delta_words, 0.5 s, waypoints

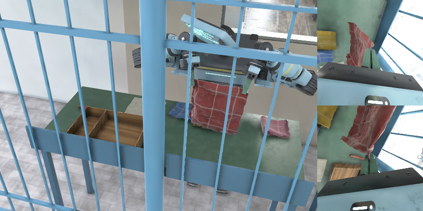R 159 833 1371, 9 84 -53, 42 -52 -75, 2. L 399 838 1303, -36 84 -40, -24 -50 -83, 2. Base. Camera 1170, 0 58 82, 100 0 0

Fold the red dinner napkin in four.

R right 5 away 14 tipnear 1 ccw 12 tipleft 8 close 2 L right 4 away 15 ccw 1 tipright 1 close 2
